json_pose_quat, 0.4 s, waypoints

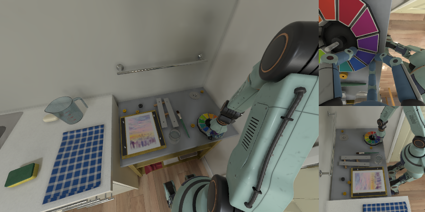R 262 -214 34, -2 1 -100, -88 48 2, 35, tips 0 -47 147, 12 8 147, -12 8 147. Base. Camera 46 191 700, 61 -16 -78, -25 -97 0
{"arm": {"position": [0.262, -0.214, 0.034], "rotation": [0.008, 0.511, -0.860, -0.008], "gripper": 0.035, "thumb": [0.000, -0.047, 0.147], "index": [0.012, 0.008, 0.147], "middle": [-0.012, 0.008, 0.147]}, "base": [0.000, 0.000, 0.000]}

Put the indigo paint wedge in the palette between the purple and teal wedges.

{"arm": {"position": [0.262, -0.214, 0.033], "gripper": 0.043, "thumb": [0.000, -0.056, 0.147], "index": [0.014, 0.009, 0.147], "middle": [-0.014, 0.009, 0.147]}}
